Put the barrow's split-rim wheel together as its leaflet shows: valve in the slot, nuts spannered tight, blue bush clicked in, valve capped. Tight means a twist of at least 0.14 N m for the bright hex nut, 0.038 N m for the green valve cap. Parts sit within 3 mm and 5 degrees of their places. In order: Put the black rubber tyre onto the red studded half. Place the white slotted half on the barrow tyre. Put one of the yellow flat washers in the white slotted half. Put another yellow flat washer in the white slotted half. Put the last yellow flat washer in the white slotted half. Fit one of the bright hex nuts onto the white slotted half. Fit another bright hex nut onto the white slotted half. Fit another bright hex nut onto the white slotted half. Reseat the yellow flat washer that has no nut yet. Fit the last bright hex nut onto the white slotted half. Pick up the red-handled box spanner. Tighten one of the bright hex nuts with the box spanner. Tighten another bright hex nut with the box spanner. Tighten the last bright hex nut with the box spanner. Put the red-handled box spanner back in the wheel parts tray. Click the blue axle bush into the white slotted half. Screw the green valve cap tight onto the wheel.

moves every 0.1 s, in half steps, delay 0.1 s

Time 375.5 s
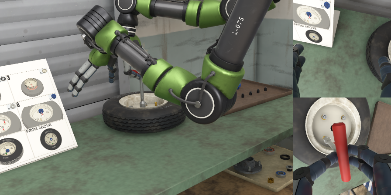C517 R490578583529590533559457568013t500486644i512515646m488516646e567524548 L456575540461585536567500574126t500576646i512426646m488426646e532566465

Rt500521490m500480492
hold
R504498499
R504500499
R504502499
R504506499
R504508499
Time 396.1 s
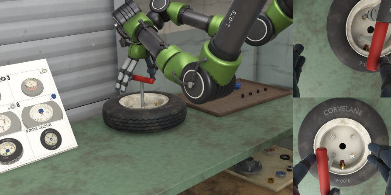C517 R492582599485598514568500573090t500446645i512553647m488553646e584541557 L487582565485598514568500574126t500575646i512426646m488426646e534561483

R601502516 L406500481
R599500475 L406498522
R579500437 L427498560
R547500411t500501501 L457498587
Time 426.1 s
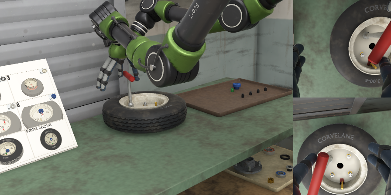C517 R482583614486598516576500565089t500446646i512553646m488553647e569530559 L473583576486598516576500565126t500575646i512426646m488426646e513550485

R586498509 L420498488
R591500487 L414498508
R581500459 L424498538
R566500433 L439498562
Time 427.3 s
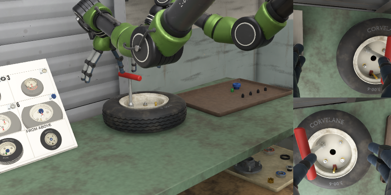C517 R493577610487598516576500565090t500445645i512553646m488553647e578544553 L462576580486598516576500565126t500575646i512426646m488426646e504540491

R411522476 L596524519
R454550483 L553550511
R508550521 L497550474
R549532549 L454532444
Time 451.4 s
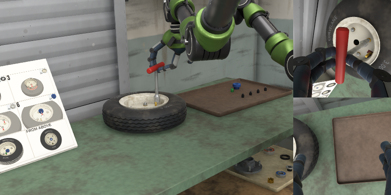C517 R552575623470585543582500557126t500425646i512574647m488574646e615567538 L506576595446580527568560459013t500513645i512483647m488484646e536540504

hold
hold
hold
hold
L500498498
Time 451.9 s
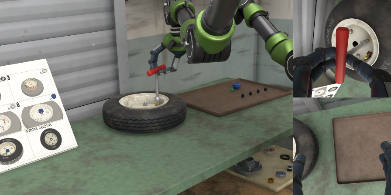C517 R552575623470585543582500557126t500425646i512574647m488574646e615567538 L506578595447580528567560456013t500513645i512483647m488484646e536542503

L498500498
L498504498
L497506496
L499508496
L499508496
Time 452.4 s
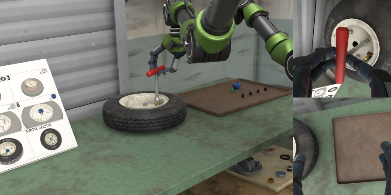C517 R552575623470585543582500557126t500425646i512574647m488574646e615567538 L506579595447580528567560456013t500513645i512483647m488484646e536542503

hold
hold
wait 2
L501506496t500488495i500511496m500511496
L501512496t500501500i500501500m500501500
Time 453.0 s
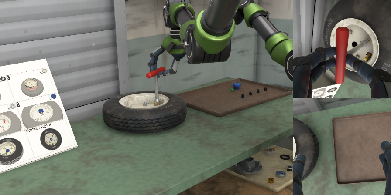C517 R552575623470585543582500557126t500425646i512574647m488574646e615567538 L506580595447580528567560456013t500513645i512483647m488484646e536542503

Lt500502500i500499500m500499500
L499502496502498500500t500502500i500497500m500497500
L496476491506486491500t500502500i500496500m500496500
L490456482515470476500t500508500i500492500m500492500
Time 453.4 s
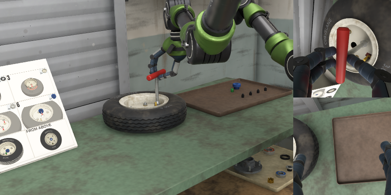C517 R552575623470585543582500557126t500425646i512574647m488574646e615567538 L506582595447580528567560456018t500517645i512481647m488482647e536542502

L476452464524444456500t500517500i500485500m500485500
R493498497 L464466444530422441500t500524500i500478500m500478500
R457498501493500495500 L457482431532404430500t500527500i500474500m500474500
R415498505485500489500 L454492426530396426500t500523500i500478500m500478500
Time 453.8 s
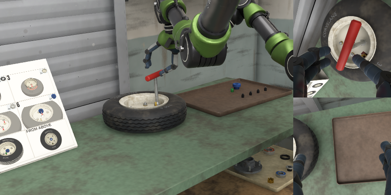C517 R552575623470585543582500557126t500425646i512574647m488574646e615567538 L503576591455586525585550482045t500531646i512468647m488469647e531545499

R383498508478500484500 L453496424521390426500i500487499
R368498503474500481500 L454498428514394432500i500494499
R355496473466500476500 L468498445508422449500
R356498444462500473500 L485502468
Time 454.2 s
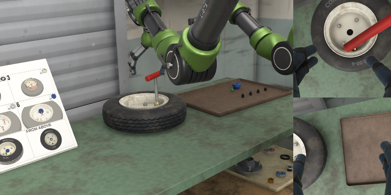C517 R536576625476591535582500557126t500425646i512574647m488574646e605561547 L496575579479596518591512540088t500553646i512448647m488448647e523552488

R392522441469500480500 L497526484t500501500
R446546456481500488500 L493550495502494498500
R517548466 L463550510
R568530463 L430532529
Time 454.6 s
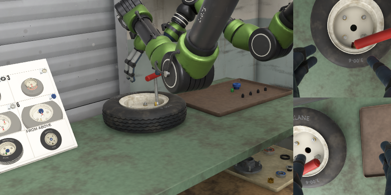C517 R518579617488598518582500557126t500425646i512574647m488574646e591552553 L494579576488598517582500557090t500554646i512447646m488448647e522555483

R581512446 L423510551
R565504427 L439500568
R529500414 L474498581
R501496416 L500494578
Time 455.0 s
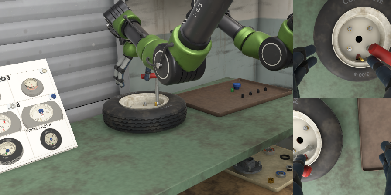C517 R528583610488598517582500557126t500425646i512574647m488574646e599559546 L484583582488598517582500557090t500554646i512447646m488447647e516549489

R493482458 L509480535
R492466510 L511464483
R469454558 L534456436
R434452575 L567454419
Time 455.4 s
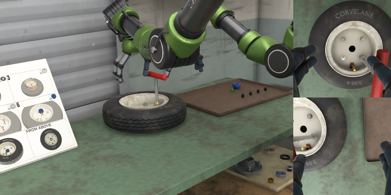C517 R528581602488598517582500557126t500425646i512574647m488574646e600562541 L483581590488598517582501557090t500554646i512447646m488447647e515543495

R398466548 L603470446
R381486508 L620490485
R405522485 L596524509
R451550490 L552552505
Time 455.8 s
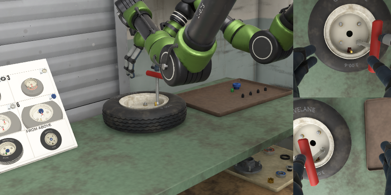C517 R515576610488598516582500557126t500425646i512574647m488574646e590553551 L496575582487598518582500557090t500554646i512447646m488447647e522552488

R510550518 L495550475
R554534544 L448532447
R586512541 L414510452
R601502516 L402502480
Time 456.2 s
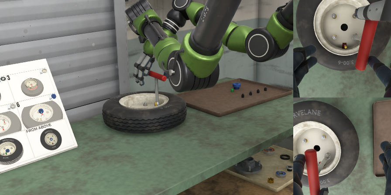C517 R512582612488598517582500557126t500425645i512574647m488574646e589552551 L500582580487598517582501557090t500554646i512447646m488447647e525555484

R596500472 L407498524
R579500437 L424498559
R542500409 L458496584
R513496405 L490494588
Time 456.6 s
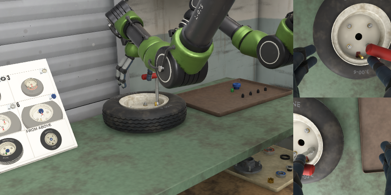C517 R526583611488598517582500557126t500425646i512574647m488574646e598558547 L485583581488598517582500557090t500554646i512447646m488447647e517550487

R499482447 L504480546
R495466503 L509466492
R469454556 L532454440
R434454575 L567454421
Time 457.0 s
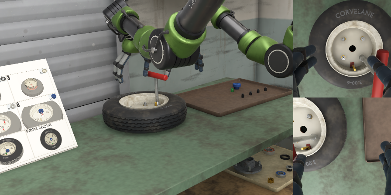C517 R528581602488598517582500557126t500425646i512574647m488574646e600562541 L483581590488598517582501557090t500554646i512447646m488447647e515543495

R398466548 L605468445
R381486508 L621490485
R405522485 L598526508
R449550488 L554552505
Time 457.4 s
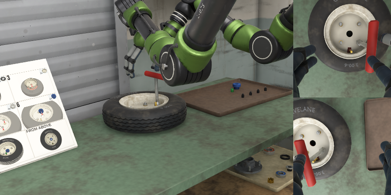C517 R515576610488598516582500557126t500425646i512574647m488574646e590553551 L496575582487598518582500557090t500554646i512447646m488447647e522552488

R506550517 L497550476
R548532543 L455532450
R578512543 L422510451
R593502524 L410502470
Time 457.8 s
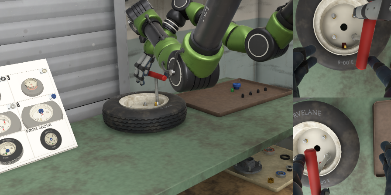C517 R511582612488598517582500557126t500425645i512574647m488574646e588552551 L500582580487598517582501557090t500555646i512447646m488447647e525555484

R593500485 L410498509
R582500460 L419498535
R557500458 L444498536
L470496523500500500500
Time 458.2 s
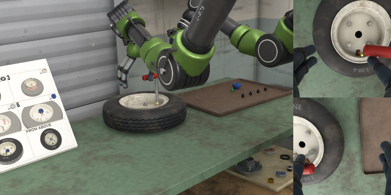C517 R525583613488598517582500557126t500425645i512574647m488574646e597557549 L486583579488598517582500557090t500554646i512447646m488447647e518552486

hold
hold
hold
hold
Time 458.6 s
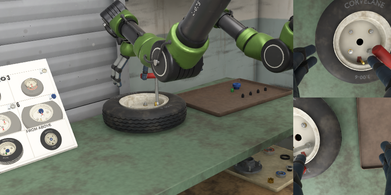C517 R529583610488598517582500557126t500425645i512574647m488574646e599560546 L482583582488598517582500557090t500554646i512447646m488447647e516549489

hold
hold
R502498500 L502500500
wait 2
L502498500
hold
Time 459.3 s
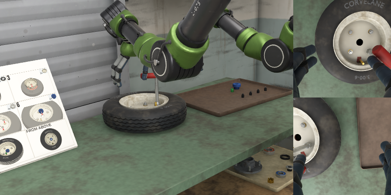C517 R529583610488598517582500557126t500425646i512574647m488574646e599560546 L482583582488598517582500557090t500554646i512447646m488447647e516549489

hold
hold
R505498474 L498498519
R506498452 L496498542
R498500433 L504498560
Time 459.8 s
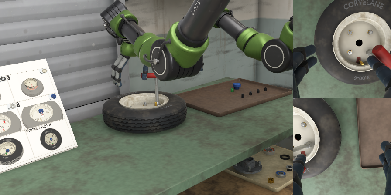C517 R529583609488598517582500557126t500425646i512574647m488574646e599560546 L482583584488598517582500557090t500554646i512447646m488447647e516548489

R488496435 L515496560
R490482471 L513482522
R492466518 L512466477
R468456562 L531454434
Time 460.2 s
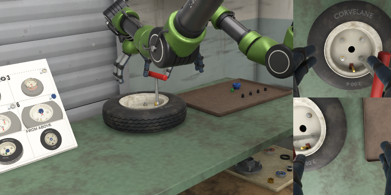C517 R528582601488598517582500557126t500425646i512574647m488574646e601563540 L484582591488598517582500557090t500554646i512447646m488447647e515542496

R434454577 L566454417
R398466548 L603468446
R381486508 L621490485
R407522485 L598524508
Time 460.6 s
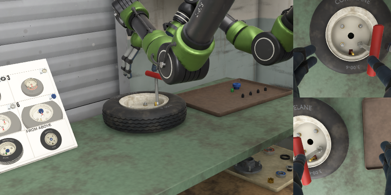C517 R518576611488598517582500557126t500425646i512574647m488574646e593555550 L494575582488598518582500557090t500554646i512447646m488447647e520550489

R450550488 L554552503
R510550518 L495550475
R552532544 L448532447
R586512541 L414512452
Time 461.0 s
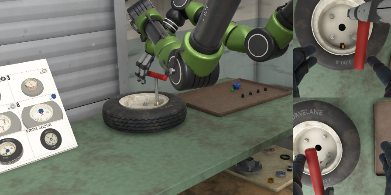C517 R511582611488598517582500557126t500425645i512574647m488574646e587552550 L501582581488598517582501557090t500554646i512447646m488447647e525554486

R601502516 L400502480
R596500472 L405498524
R579500437 L422498559
R542500409 L458496584
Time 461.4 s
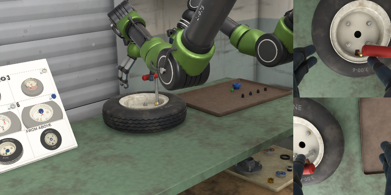C517 R525583613488598517582500557126t500425645i512574647m488574646e595556550 L487583580488598517582500557090t500554646i512447646m488447647e519553485

R513496405 L490494588
R499482447 L504480546
R495466503 L511464492
R469454556 L534454440
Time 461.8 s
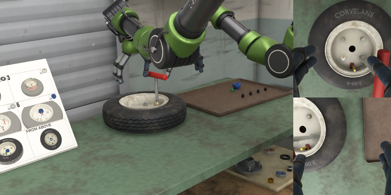C517 R528582601488598517582500557126t500425646i512574647m488574646e601563540 L483582591488598517582500557090t500554646i512447646m488447647e515542495

R434454575 L567454421
R398466548 L603470446
R381486508 L620490485
R407522485 L598526508
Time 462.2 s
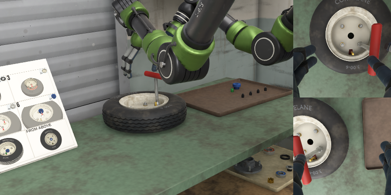C517 R518576611488598517582500557126t500425646i512574647m488574646e593555550 L494575582488598518582500557090t500554646i512447646m488447647e520550489

R450550488 L554552505
R508550519 L495550475
R552532544 L448532447
R586512541 L414510452
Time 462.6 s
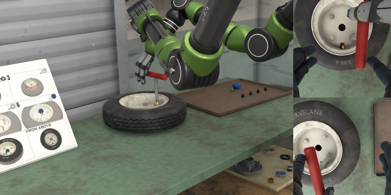C517 R510582611488598517582500557126t500425645i512574647m488574646e587552550 L501582582488598517582501557090t500554646i512447646m488447647e525554486

R601504516 L401502478
R596500472 L406498522
R579500437 L422498559
R544500409 L459496586
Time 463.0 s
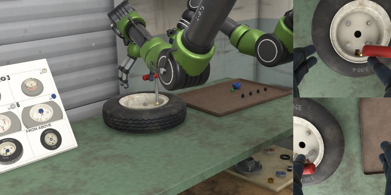C517 R525583613488598517582500557126t500425645i512574647m488574646e595556550 L487583579488598517582500557090t500554646i512447646m488447647e519553485

R513496405 L490494590
R499482447 L504480546
R495466503 L509464492
R469454556 L532454440
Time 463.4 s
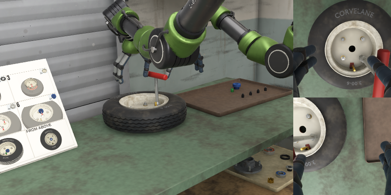C517 R528582601488598517582500557126t500425646i512574647m488574646e601563541 L483582591488598517582500557090t500554646i512447646m488447647e515542495

R434454575 L567454421
R398466548 L605470445
R381486508 L621490485
R407522485 L598526508
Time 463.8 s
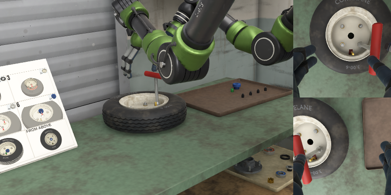C517 R518576611488598517582500557126t500425646i512574647m488574646e593555550 L494575582488598518582500557090t500554646i512447646m488447647e520550489

R450550488 L554552505
R508550519 L495550475
R552532544 L448532447
R586512541 L414510452
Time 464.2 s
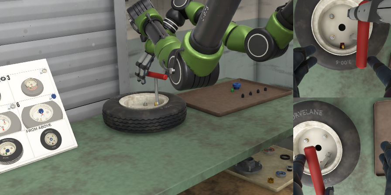C517 R511582611488598517582500557126t500425645i512574647m488574646e587552550 L501582582488598517582501557090t500554646i512447646m488447647e525554486

R601504514 L402502480
R596500472 L407498524
R579500437 L422498559
R544500409 L456496585
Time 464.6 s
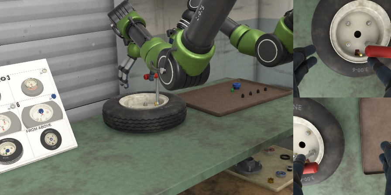C517 R525583613488598517582500557126t500425645i512574647m488574646e595556550 L487583579488598517582500557090t500554646i512447646m488447647e519553485

R513496405 L490494588
R499482447 L504480546
R495466503 L511466492
R469454556 L532454440
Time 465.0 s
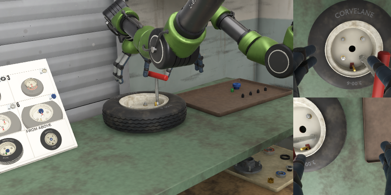C517 R528582601488598517582500557126t500425646i512574647m488574646e601563540 L483582591488598517582500557090t500554646i512447646m488447647e515542495

R434454575 L567454421
R398466548 L605468445
R381486508 L621490485
R405522485 L598526508
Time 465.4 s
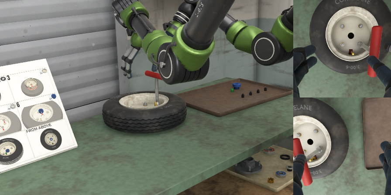C517 R518576611488598517582500557126t500425646i512574647m488574646e593555550 L494575582488598518582500557090t500554646i512447646m488447647e520550489

R445550483 L557552511
R480550490 L523550503
hold
R499512496
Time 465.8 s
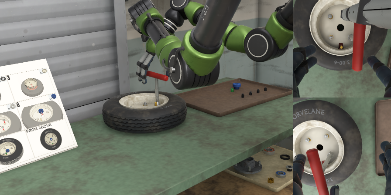C517 R508582609489598517582500557126t500425646i512574647m488574646e587552550 L503582584488598517582501557090t500554646i512447646m488447647e526554487

hold
L501500496
hold
R517498513 L484498483
R545498540 L456498456
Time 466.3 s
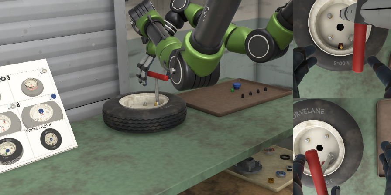C517 R508583609488598517582500557126t500425646i512574647m488574646e587552549 L504583583488598517582500557090t500554646i512447646m488447647e526554486

R576498550 L426498448
R597498533 L404498463
R599498494 L402498500
R590500453 L412498541
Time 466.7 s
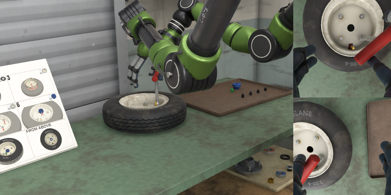C517 R517583615488598517582500557126t500425645i512574647m488574646e592553551 L494583577488598517582500557090t500554646i512447646m488447647e522555483

R561500422 L440498574
R527500403 L476496593
R504490423 L499488572
R499474474 L506472519
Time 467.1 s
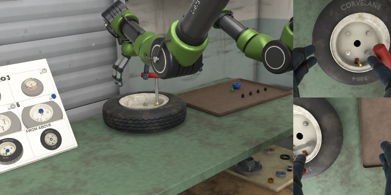C517 R529583606488598517582500557126t500425646i512574647m488574646e600561543 L483583587488598517582500557090t500554646i512447646m488447647e515546492

R484458532 L521458463
R452452571 L550452424
R413458565 L588462431
R383474526 L618478467
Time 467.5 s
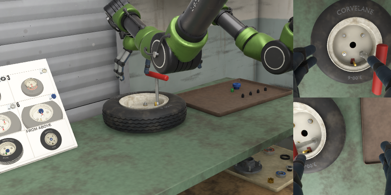C517 R526578606488598517582500557126t500425646i512574647m488574646e597559545 L486578586488598517582500557090t500554646i512447646m488447647e516546492

R391504494 L612508499
R425540481 L578540510
R480554502 L523554491
R534544534 L469542458
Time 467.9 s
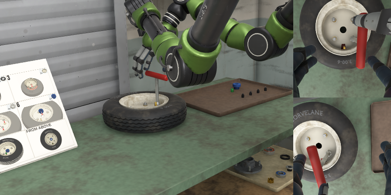C517 R510577610489598517582500557126t500425646i512574647m488574646e587551551 L502577583487598517582500557090t500554646i512447646m488447647e525553488

R573522546 L430520447
R596506531 L404504463
R601500493 L402500500
R590500453 L411498541
